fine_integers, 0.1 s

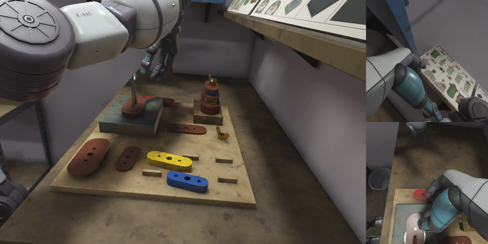R 527 251 139, -39 -29 -87, 32 84 -43, 57, tips 22 19 153, 30 97 155, 6 96 155. L 534 388 321, 73 -68 8, -62 -71 -34, 119, tips 21 13 152, 30 -130 154, 6 -130 154. Camera 651 -528 350, -1 90 -43, 100 5 7
52689,25094,13870,-5835,-26936,5399,5740,2162,1886,15320,3027,9683,15480,553,9649,15477,53409,38800,32131,16636,-10227,20774,11900,2136,1348,15195,2994,-12955,15362,579,-13005,15449

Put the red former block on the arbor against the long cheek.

52984,26394,11771,-3678,-26849,5884,5737,2147,1808,15364,3024,9725,15480,558,9706,15480,53397,38828,32119,16629,-10231,20769,11900,2136,1348,15195,2993,-12955,15362,578,-13005,15449
